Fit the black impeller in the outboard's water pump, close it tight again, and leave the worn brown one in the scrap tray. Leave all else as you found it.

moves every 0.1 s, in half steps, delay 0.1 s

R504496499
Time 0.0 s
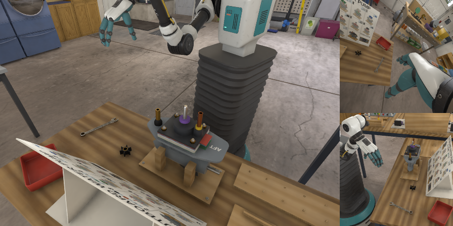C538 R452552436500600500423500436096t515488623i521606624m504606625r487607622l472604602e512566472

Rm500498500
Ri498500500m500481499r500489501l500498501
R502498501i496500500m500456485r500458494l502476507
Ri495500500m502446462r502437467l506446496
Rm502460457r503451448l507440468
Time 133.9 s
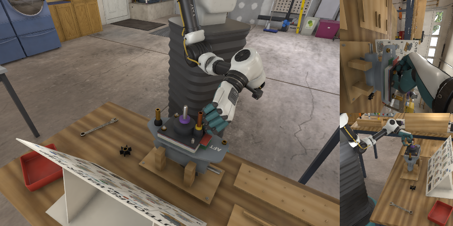C538 R523589354428570501499501400002t517534606i518559608m507543574r490540566l479540559e530570450

R501496504500478500500t500499499i500498499
R501498504500442500500t501504497i501493496m500501498r500500498l500500498
R500498506500414500500t501510495i502489493m500500497r500500497
R497498508500400500500t502514493i503487491m500500497r500500497l500500497
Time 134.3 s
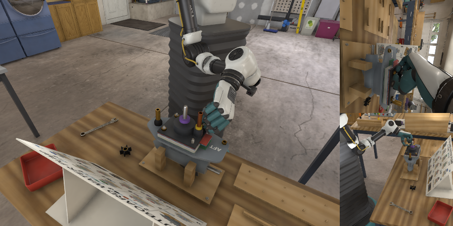C538 R523589353431570480528501404002t517534605i518558608m507544572r490540564l479540558e524573458

R498498506500400500500t502513493m500500497r500500497
R499498504498404499500t502515493i503485491m500500497r500500497l501500498
R499496504498412499500t502512494i503487493
R499496504498438499500t501505498i501495498m500500501r500500501l500501500
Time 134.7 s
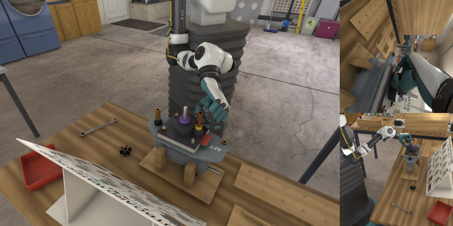C538 R524588353455570444578500438001t517535606i518558608m507543568r490540561l479540555e503575465

R501498503500472500500t500499500i500501500m500500502l500500501
R502498501500518500500t500496500i500503499
R504498499500556500500t499495500i499504499
R504498499500582500500t500497500
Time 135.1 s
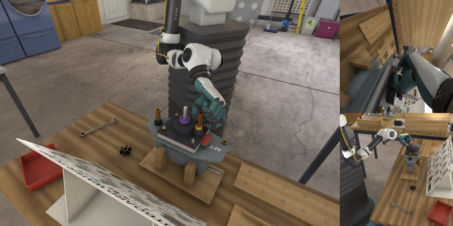C538 R523589352454570445577500436006t518532606i518561608m507543570r490540563l479540556e504575465

R504498499499594502500i500501500
R505496498499600502500i500501500m500500502r500500502l500500502
R503496497499602502500i500501500m500500503
R503494497499590502500t500504501i501495500m499500504r500500503l500499503
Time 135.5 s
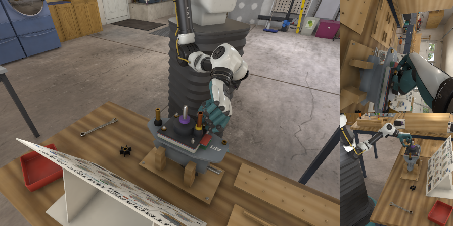C538 R523589354431570483524501403007t518531605i518563608m507543572r490540564l479540558e525573457

R500494500499558502500i501495500
Ri501495500l500500501
Rt499500500
R501496504500480500500t500503498i500495498m500500499r500501499l500500499
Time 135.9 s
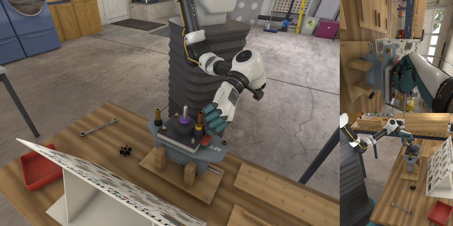C538 R523589354428570501499501400002t518534607i519559608m506543575r490540566l479539560e530570450

R501498504500446500500t501509495i501490494m501500497r500500497l501500497
R500498506500416500500t502513492i503486491
R498498506500400500500m500500497r500500497l501501497
R498498506498398499500t502515492i503485492m500500497r500500497l500500497
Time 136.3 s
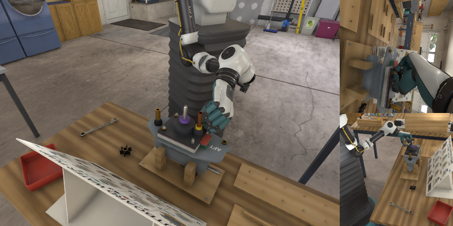C538 R523589353435570471542501409001t517534606i518558607m507543571r491540563l479539556e521574460

R499498504498404499500m500500497l500500498
R499496504498412499500t502513493i503487493r500500498l500500498
R499498502500436500500t501505497i501494497m500500501r500501500l500501500
Rt500499500i500501500r500500502l500500501
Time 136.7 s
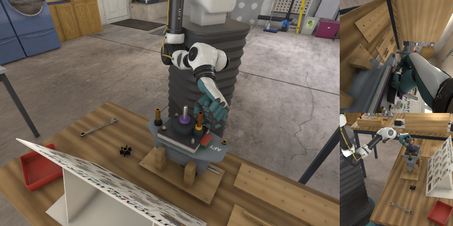C538 R524588352460570440583500445001t518535606i518558608m507543569r491540560l479540554e498575464

R502498501500514500500t500497500i500503500r500500502
R504498501500552500500t500495500i500504499
R506498500500578500500t500497500
R504498499499592502500
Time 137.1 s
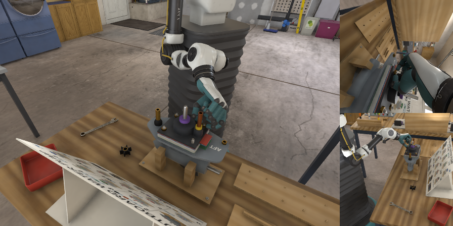C538 R523589353448570452568500427007t518531606i518562607m507543570r491540562l479539555e510576464

R503496497499600502500i500501500m500500502r500500501l500500502
R503496497499604502500m500500503r500500502
R503494497499594502500t500504501i500496501m500500504r499500504l500500504
R502494501499562502500
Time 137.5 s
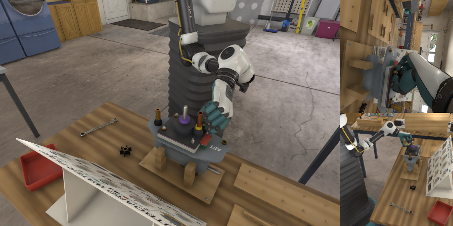C538 R523589354429570492511501401006t518531606i518562608m507543573r490540564l479539558e528571453

R501494503499528502500t500504500i500495500
Rt500500499i501495500
R501496504500484500500t501502498i501496498m500500499r500500499l500500499
R501498504500450500500t501508495i502490494m500500497r500500497l500500497
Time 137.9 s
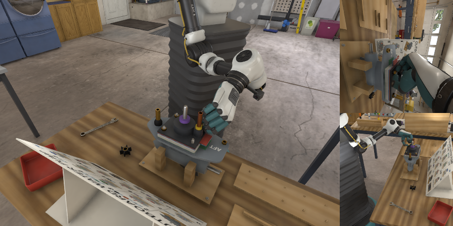C538 R523588354428569500501501400002t518534606i519558609m507543574r490540566l478539560e530570450

R498500506500418500500t502514492i503486490l501500497
R498498506500400500500i503487492m500500497r500500497
R498498506500400500500t502515492i503486492m500500497r500500497l501501498
R499498504498404499500m500500497l501501498
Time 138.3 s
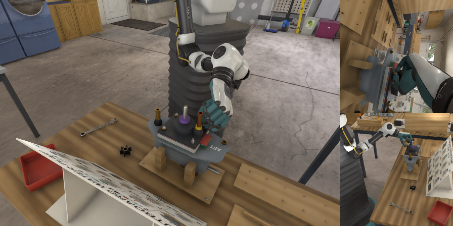C538 R523589353440570462555501416001t517534606i518558608m507543570r490540562l479540556e516575462

R499498504498410499500t502514493i503487493r500500498l500500498
R499498502498434499500t501506497i501494497m499500500r500500499l500499500
R499498502500464500500t500499500i500501500m500500502r500500501l500500501
R502498501t500497501i500502500
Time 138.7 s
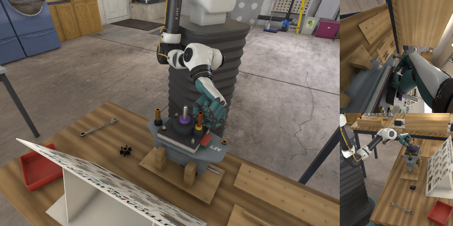C538 R524588352462569439585500447001t518535606i518559608m506543569r490540561l479540555e497575464

Rt500495501i500504500
Rt500496500
Rt500499499i499503499r500500501l500500501
Ri499502500m500500502r500500502l500500502
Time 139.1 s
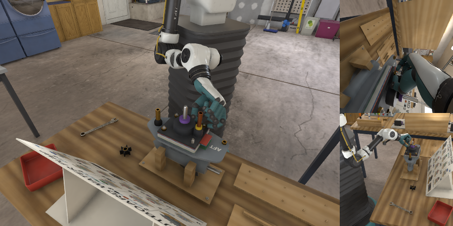C538 R524589352463570439586501448008t517530606i518563608m507543570r490540563l478540556e496575464

Rt500500501m500500503r500500502l500499503
Rt500500501r500500502
Rr500500502
Rm499500501
Rl501500501
hold
R502496501500508500500
R502498501500536500500
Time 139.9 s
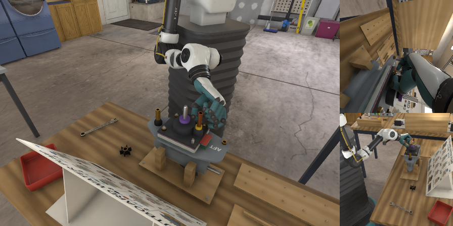C538 R524588352463570439586500448008t517531607i518564608m506543574r490540566l479539560e497575464

R504498501500564500500
R506498500500586500500
R507496498499596502500
R505496498499600502500
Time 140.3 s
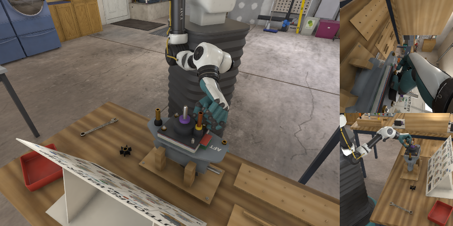C538 R523589353442570459557500418008t517531607i518564608m506543574r490540566l479539560e518575462

R501496498499602502500t500501500i500498500
R501494498499580502500t500505500i501495500
R500494500499548502500i501495500
R501496503499518502500i501494500
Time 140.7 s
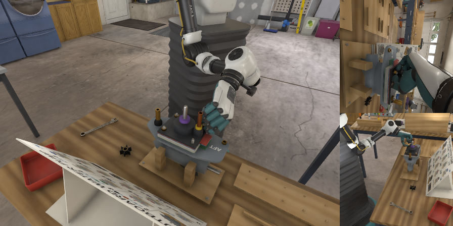C538 R523589354428570498503501400004t517533607i518561608m506543574r490540566l479539560e530570450

R501496504499502502500t500497500i500495500
R501496504500474500500t500500498i500497498
R501500504502440501500t501507495i501492494m500501498r500501498l500500498
R500500506500412500500t502513493i503487491m501500497r500500497l500500497
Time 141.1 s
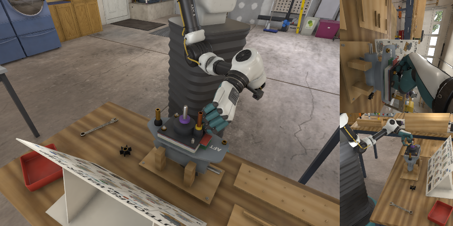C538 R523588354428570495508501400002t517533606i518558608m506543574r490540566l479539560e527571454

R499498508500400500500t502514493i503487492m501500497r500500497l501500497
R498498506498400499500t503515492i503486492m500500497r500500497l501501497
R498498506500404500500m500500497r500500497
R499498504498414499500t502511494i502489494r500500498l500500499
